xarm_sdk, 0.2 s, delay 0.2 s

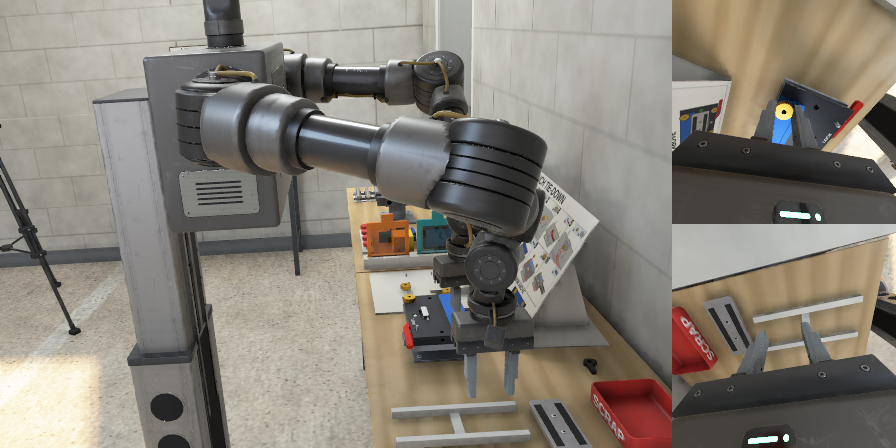R 440 -278 96, 1 0 -100, -100 -3 -1, 46. L 454 -28 88, 0 0 -100, -99 -16 0, 22. Base. Camera 232 -1069 637, -1 95 -32, 100 -1 -6
right.set_servo_cartesian([440.0, -277.7, 95.9, -179.7, 0.1, -88.4])
right.set_gripper_position(359)
left.set_servo_cartesian([453.7, -27.7, 87.8, -179.8, 0.0, -80.5])
left.set_gripper_position(172)
base.move(0.0, 0.0, 0.0)

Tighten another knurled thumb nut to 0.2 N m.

right.set_servo_cartesian([439.8, -277.9, 95.7, -179.7, 0.1, -88.4])
left.set_servo_cartesian([453.9, -27.8, 88.6, -179.8, 0.0, -131.6])
left.set_gripper_position(0)
base.move(-0.1, 0.0, 0.0)
